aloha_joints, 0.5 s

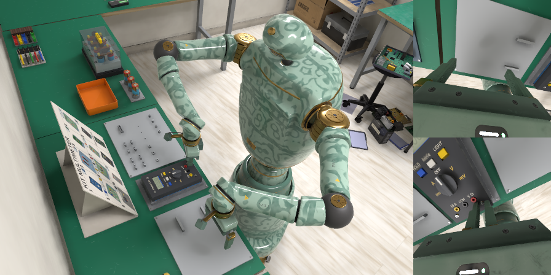R joints 107 17 -117 109 110 -76 131, 413 -51 862, 0 0 -100, -34 -94 0, 13. L joints 100 53 -97 102 120 -101 78, 497 278 927, 0 0 -100, -4 -100 0, 110. Torso joints 289. Base. Camera 880 688 1953, -40 -55 -73, -85 52 8
[1.749, 0.933, -1.695, 1.787, 2.103, -1.759, 1.356, 1.00, 1.864, 0.303, -2.039, 1.897, 1.928, -1.332, 2.286, 0.11, 0.289, 0.000, 0.000, 0.000]

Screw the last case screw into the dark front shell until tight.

[1.749, 0.933, -1.695, 1.787, 2.103, -1.759, 1.356, 1.00, 1.795, 0.349, -1.962, 1.907, 1.909, -1.428, 1.583, 0.17, 0.289, 0.000, 0.000, 0.000]
